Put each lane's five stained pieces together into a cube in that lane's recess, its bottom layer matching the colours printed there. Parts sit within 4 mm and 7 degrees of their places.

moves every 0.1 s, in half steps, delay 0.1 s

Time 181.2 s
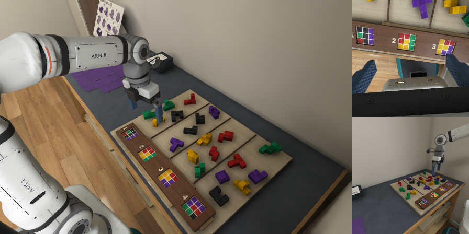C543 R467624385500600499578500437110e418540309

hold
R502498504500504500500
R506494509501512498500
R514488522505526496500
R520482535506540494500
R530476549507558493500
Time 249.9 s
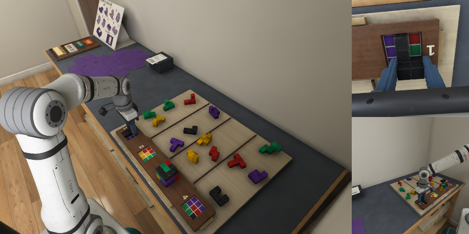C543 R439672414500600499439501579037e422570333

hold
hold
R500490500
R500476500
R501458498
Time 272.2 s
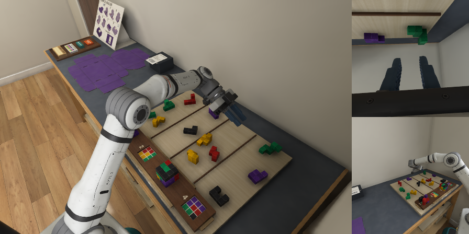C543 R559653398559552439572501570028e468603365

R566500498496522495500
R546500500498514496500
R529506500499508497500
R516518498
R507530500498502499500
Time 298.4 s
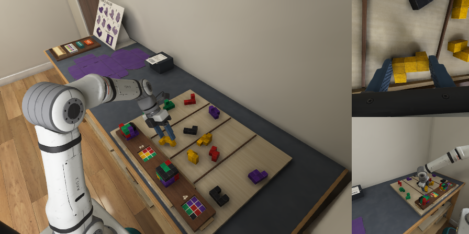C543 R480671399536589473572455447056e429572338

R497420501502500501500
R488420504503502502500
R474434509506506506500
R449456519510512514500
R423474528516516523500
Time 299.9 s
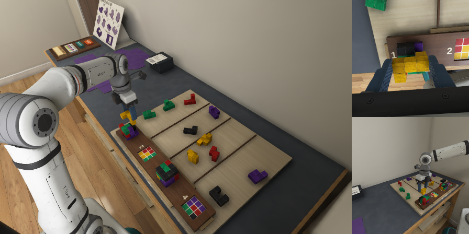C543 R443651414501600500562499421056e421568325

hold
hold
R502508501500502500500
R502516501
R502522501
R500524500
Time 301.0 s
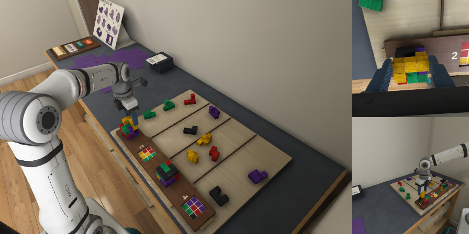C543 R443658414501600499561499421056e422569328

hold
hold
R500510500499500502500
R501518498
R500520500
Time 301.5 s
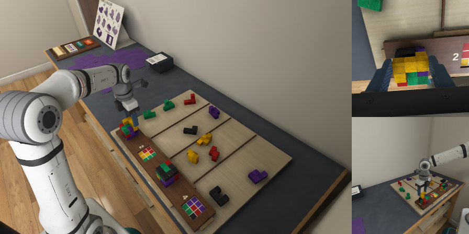C543 R443660414500600499561499421056e422569328

R498516499
R498510499
hold
hold
R500502500500500500510
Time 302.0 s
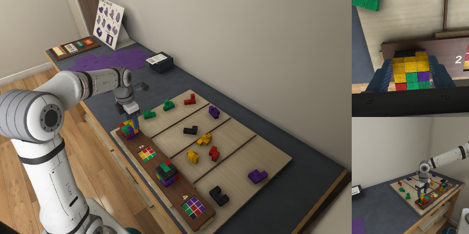C543 R443663413500600499561499421056e422569329

R500502500500500500506
hold
hold
R500494500
R500484500
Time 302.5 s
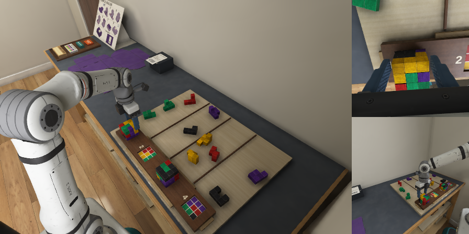C543 R443663413500600499561499421062e422569329

R507476504501502498500
R517476514503504495500
R535484526507508490466
R554494541513514484500
R573502556514518478500
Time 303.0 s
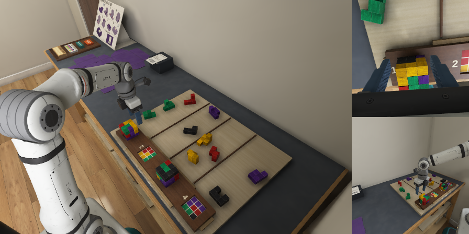C543 R450658419507600504556499417058e423570330

R589506569516522472500
R600506577518524469500
R604506579518526466500
R605506580517526463500
R604506582516526462500
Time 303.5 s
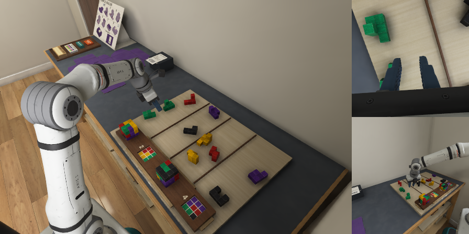C543 R475660438536592513537499407028e429575345

R604504579513526463500
R604504579513526463500
R594504572509522465500
R577504561507518471500
R558502546506514477500
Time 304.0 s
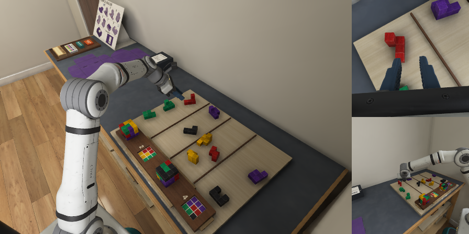C543 R500662457564576511517500401028e436588365

R539500528504510483500
R520500516
R508498506501502496500
hold
R498500499
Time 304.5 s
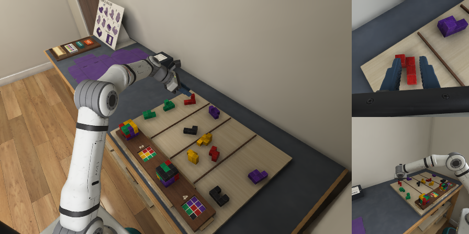C543 R505662461570571508512500401028e437592371

hold
R499512502
R498536503500498500500
R496554502
R497554501
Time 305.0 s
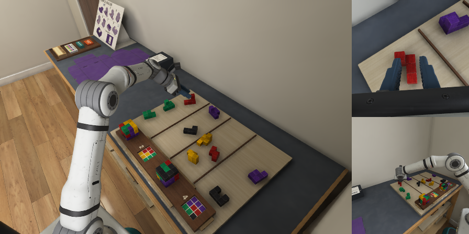C543 R505669462570571509513500401028e438594372

R500544500
R500536500
R500522500
hold
hold
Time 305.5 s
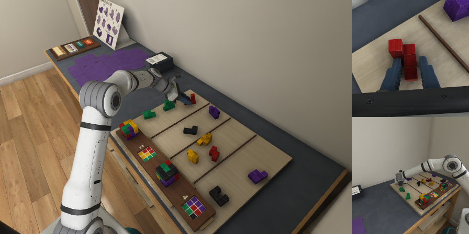C543 R505676462570571509513500401028e438596374

R498500499500500500483
hold
hold
hold
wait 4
R500498500500500500510
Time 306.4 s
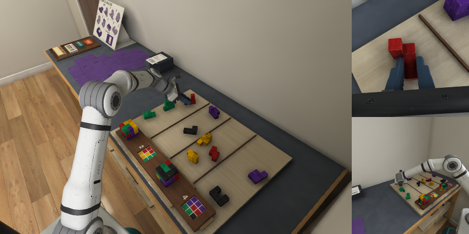C543 R505676462570571509513500401018e438596374

hold
R500500500
hold
R500494500
R500482500
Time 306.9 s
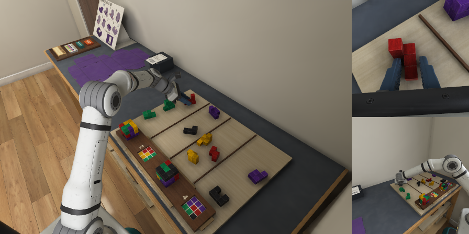C543 R505676462570571509513500401028e438596374

R500466500
R500450500
R500444500
R500446500
R501460498
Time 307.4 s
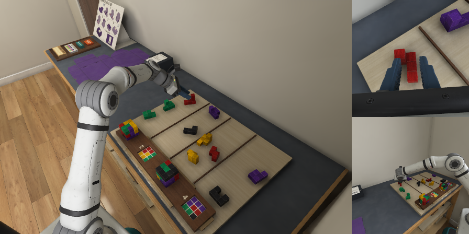C543 R505664462570571509513500401028e437593371

R501480498
hold
hold
hold
R498524499
R499548502
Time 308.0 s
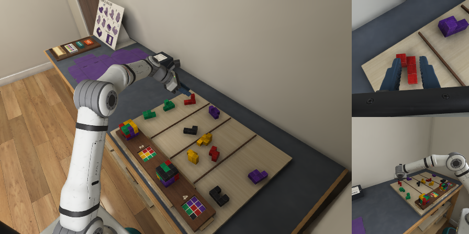C543 R505662462570571509513500401028e437593371

R499558502
R500550500
R498540499
R500530500
R500516500
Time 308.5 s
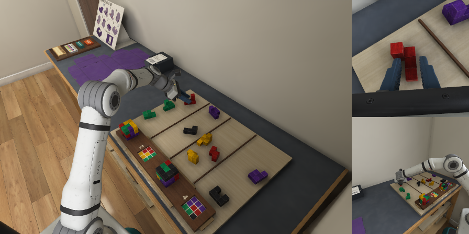C543 R505675462570571509513500401028e438596374

hold
hold
R500498500500500500482
hold
hold
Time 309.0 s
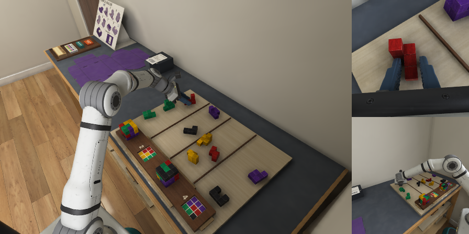C543 R505676462570571509513500401020e438596374

hold
hold
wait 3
R498500499500500500510
hold
R500500500
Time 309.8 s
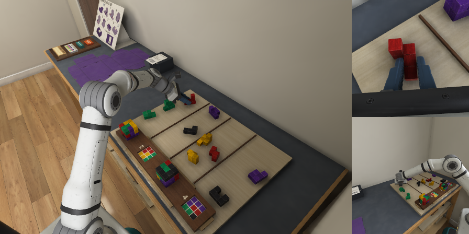C543 R505676462570571509513500401028e438596374

hold
R500494500
R500482500
R500466500
R500450500
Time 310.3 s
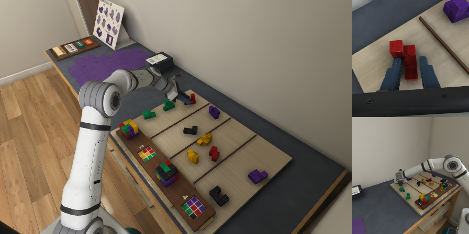C543 R505673462570571509513500401028e438595374

R500444500
R498446499
R500460500
R500480500
hold
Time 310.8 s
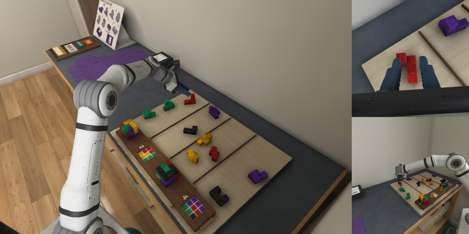C543 R505662462570571509513500401028e437592371

hold
hold
R500524500
R501548498
R501558498
R500550500
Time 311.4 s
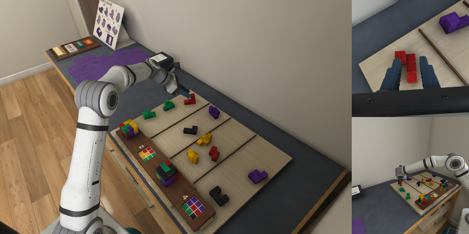C543 R505668462570571509513500401028e438594373

R500540500
R500530500
R500514500
hold
hold
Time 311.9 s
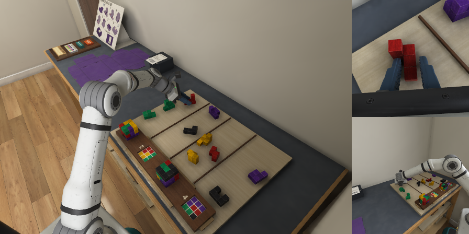C543 R505676462570571509513500401028e438596375

R498500499500500500482
hold
hold
R500498500
hold
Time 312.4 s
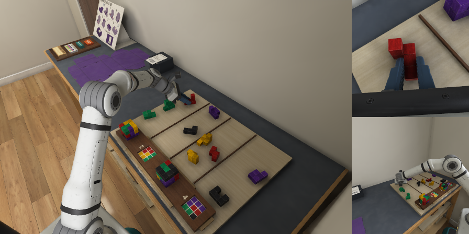C543 R505676462570571509513500401018e438596374

hold
hold
hold
R501500498500500500510
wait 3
R500492500
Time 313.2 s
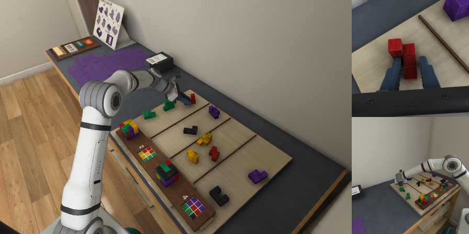C543 R505676461570571509513500401028e438596374

R500482500
R500466500
R500450500
R500444500
R498446499
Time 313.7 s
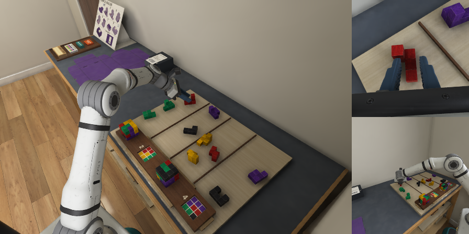C543 R505668462570571509513500401028e438594372

R500460500
R499480502
hold
R500500500
hold
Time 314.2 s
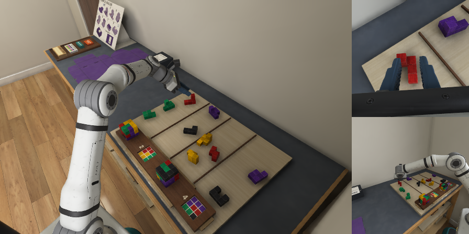C543 R505662462570571509513500401028e437592371

hold
R501526498
R503550499
R503560499
R500550500
R498540499
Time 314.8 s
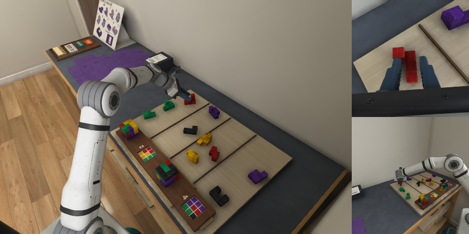C543 R505672461570571509512500401028e438595373

R500530500
R500516500
hold
hold
R500498500500500500482
hold
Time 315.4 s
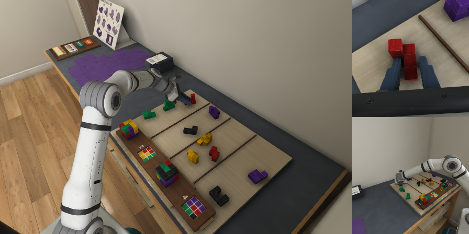C543 R505676462570571509513500401028e438596375

hold
hold
hold
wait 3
R500500500500500500510
hold
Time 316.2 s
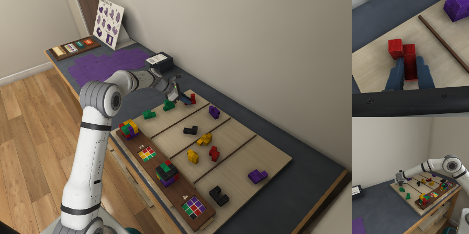C543 R505676462570571509513500401019e438596375

hold
hold
R501492498
R501482498
R498466499
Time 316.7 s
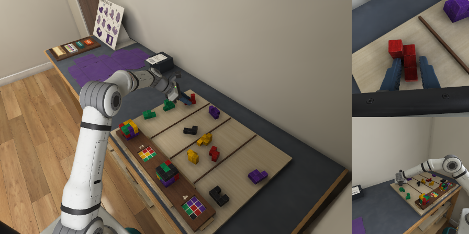C543 R505675461570571509513500401028e438596374

R498450499
R500444500
R500446500
R500460500
hold
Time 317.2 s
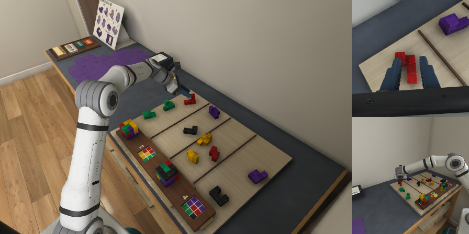C543 R505662462570571509513500401028e437592371

hold
R500500500
hold
hold
R502524501
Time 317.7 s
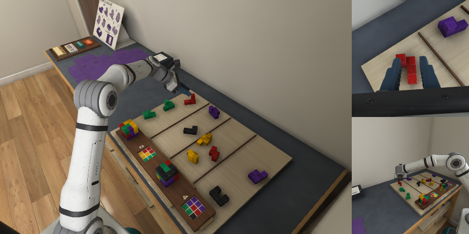C543 R505662462570571509513500401028e437592371

R502548501
R502560501
R500552500
R498540499
R498530499
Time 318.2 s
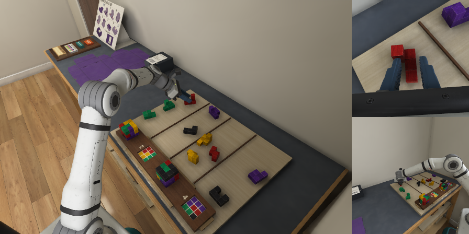C543 R505675462570571509512500401028e438596374

R500514500
hold
hold
R500498500500500500482
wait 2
R498500499
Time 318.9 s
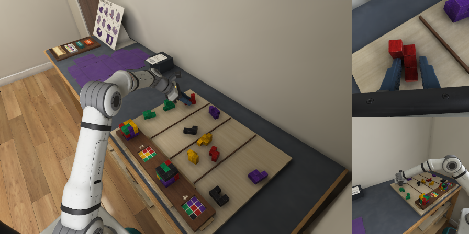C543 R505676462570571509513500401022e439596375

hold
hold
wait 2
R500486500
R500470500
R497448493501502503500
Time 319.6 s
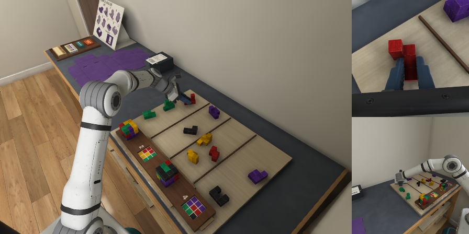C543 R505675462570571509513500401018e438595374

R491438484499506509500
R479448467498512521500
R466470446499520531500
R451488422500530546500
R439498404503538557500
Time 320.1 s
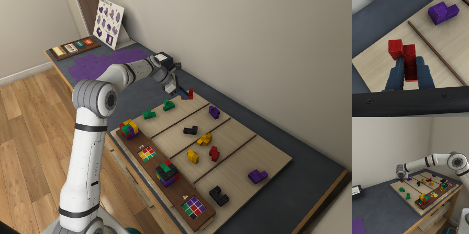C543 R500663453558582501501500400018e437588365

R431500391507542565500
R427500386510544567500
R426500383518544567500
R425500385523544566500
R425500385527544564500
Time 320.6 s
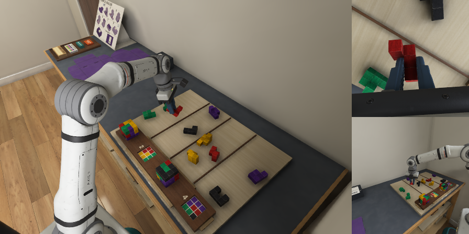C543 R482663425504600500463501407018e437575342

R427500386531544562500
R427500386536544558500
R430500388539544553500
R439500404537538542500
R452500424531530533500
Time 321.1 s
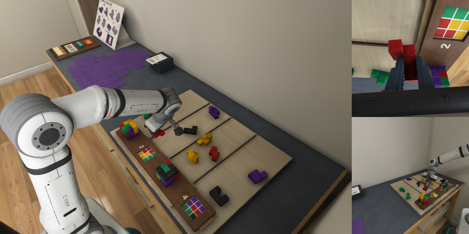C543 R463663396462584538430500429018e425567314

R466502446522520522500
R479502467513512513500
R491500484506506506500
hold
R500500500
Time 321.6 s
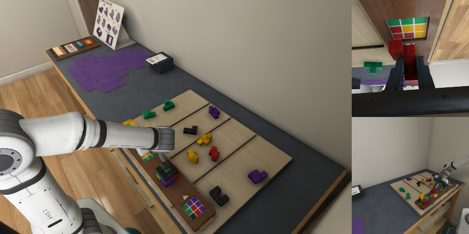C543 R457663385457571555420499439018e420567308

hold
R500502500
R501508498
R502516497502498501500
R499520497
